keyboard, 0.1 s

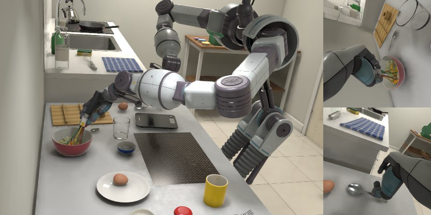R 21 716 1995, -23 97 -2, -12 -1 99, 18, tips 24 32 133, 25 85 135, 9 54 93. L -244 648 1405, -56 77 -32, 46 -4 -89, 22, tips 23 -33 153, 31 -74 154, 6 -76 154. Base. Camera 808, 4 37 93, 99 -11 0

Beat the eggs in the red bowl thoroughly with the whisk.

L> a6 w17 x15
